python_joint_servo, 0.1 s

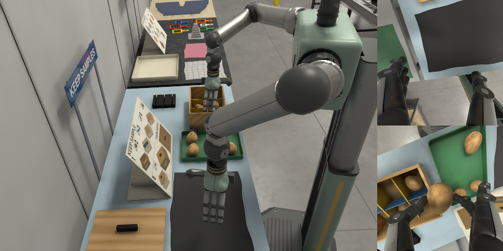R joints 84 51 -100 109 -69 -3 59, 475 -212 178, 0 17 -98, 4 98 17, 47, tips 0 -33 144, 23 84 143, 0 32 146, -23 79 145. L joints -20 120 -10 128 -48 4 -138, 348 439 230, 0 0 -100, 0 -100 0, 126, tips 0 76 145, 23 -74 147, 0 -74 147, -23 -74 147. Torso joints 887. Base. Camera 241 1103 1052, 22 -77 -60, -97 -23 -5
right.servo_j([1.461, 0.897, -1.742, 1.907, -1.200, -0.053, 1.024])
right.gripper.move(0.047)
right.move_thumb(0.000, -0.033, 0.144)
right.move_index(0.023, 0.084, 0.143)
right.move_middle(0.000, 0.032, 0.146)
right.move_ring(-0.023, 0.079, 0.145)
left.servo_j([-0.356, 2.089, -0.183, 2.227, -0.830, 0.069, -2.411])
left.gripper.move(0.126)
left.move_thumb(0.000, 0.076, 0.145)
left.move_index(0.023, -0.074, 0.147)
left.move_middle(0.000, -0.074, 0.147)
left.move_ring(-0.023, -0.074, 0.147)
torso.move(0.887)
base.move(0.000, 0.000, 0.000)

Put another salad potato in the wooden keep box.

right.servo_j([1.456, 0.999, -1.745, 1.877, -1.178, -0.037, 1.041])
right.gripper.move(0.033)
right.move_thumb(0.000, -0.002, 0.133)
right.move_index(0.023, 0.089, 0.139)
right.move_middle(0.000, -0.015, 0.124)
right.move_ring(-0.023, 0.080, 0.144)
left.servo_j([-0.368, 2.086, -0.178, 2.224, -0.827, 0.063, -2.411])
torso.move(0.890)
